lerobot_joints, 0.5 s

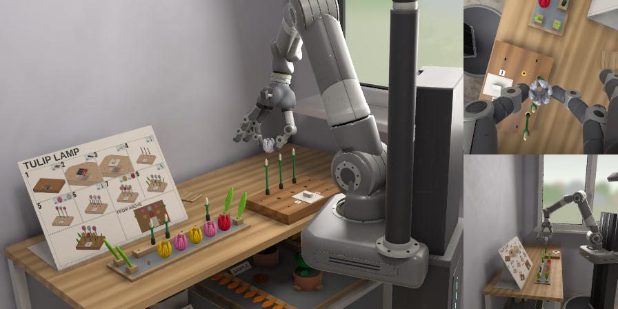R joints 17 19 -36 104 1 88 -83, 431 -287 998, 9 30 -95, 99 -11 6, 29, tips 0 -28 176, 30 95 177, 0 24 178, -30 97 176. Torso joints 676. Base. Camera -342 1381 1608, 45 -83 -33, -89 -46 -6
{"j1.pos": 17.3, "j2.pos": 19.2, "j3.pos": -35.8, "j4.pos": 103.7, "j5.pos": 1.5, "j6.pos": 88.1, "j7.pos": -83.4, "grip.pos": 19, "thumb_x.pos": 0.0, "thumb_y.pos": -28.1, "thumb_z.pos": 175.6, "index_x.pos": 30.3, "index_y.pos": 94.5, "index_z.pos": 176.6, "middle_x.pos": 0.0, "middle_y.pos": 24.5, "middle_z.pos": 178.1, "ring_x.pos": -30.3, "ring_y.pos": 97.2, "ring_z.pos": 175.7, "t1.pos": 675.7, "forward.pos": 0.0, "left.pos": 0.0, "turn_left.pos": 0.0}

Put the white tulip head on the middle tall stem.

{"j1.pos": 23.5, "j2.pos": 24.2, "j3.pos": -35.6, "j4.pos": 98.5, "j5.pos": 1.4, "j6.pos": 91.2, "j7.pos": -90.0, "grip.pos": 10, "thumb_x.pos": 0.0, "thumb_y.pos": -19.7, "thumb_z.pos": 173.0, "index_x.pos": 30.3, "index_y.pos": 94.4, "index_z.pos": 176.7, "middle_x.pos": 0.0, "middle_y.pos": 12.2, "middle_z.pos": 173.8, "ring_x.pos": -30.3, "ring_y.pos": 96.6, "ring_z.pos": 176.0, "t1.pos": 675.7, "forward.pos": -0.1, "left.pos": 0.0, "turn_left.pos": 0.0}
